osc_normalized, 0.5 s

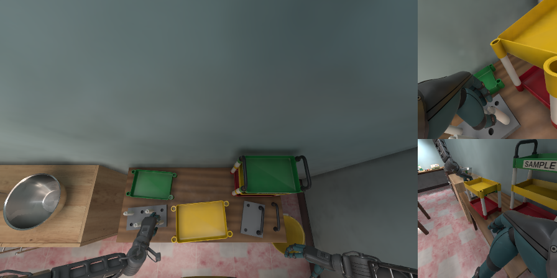R -22 -381 214, -50 36 -78, 69 71 -11, 96, tips 15 -12 123, 21 106 124, 4 106 125, -13 107 122. L 129 262 129, 0 0 -100, -100 1 0, 26, tips 15 -26 124, 24 -67 125, 6 -67 125, -10 -40 66. Base. Head 0 69. Camera 216 0 1079, 36 0 -93, 0 -100 0

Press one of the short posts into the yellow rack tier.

[0.000, 0.000, 0.000, 0.000, 0.000, 0.000, -1.00, 0.000, 0.000, 0.000, 0.000, 0.000, 0.000, 0.000, 0.000, 0.000, 0.000, 0.000, 0.000, -0.001, 0.000, -0.010, 0.000, 0.000, 0.000, 0.56, 0.000, -0.024, 0.000, 0.000, 0.025, 0.000, 0.000, 0.025, 0.000, 0.000, 0.000, 0.000, 0.000, 0.000, 0.000, 0.000, 0.000]
